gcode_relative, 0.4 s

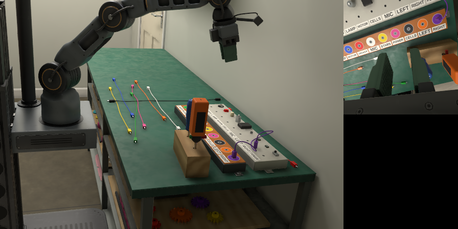R 568 -288 328, 26 -3 -96, -15 -99 -1, 28. Base. Camera 41 -1372 576, 29 89 -36, 96 -28 8

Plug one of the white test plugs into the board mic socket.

G91 G1 X-14.0 Y57.9 Z-5.2 A1.1 B11.0 C25.1 S27.8
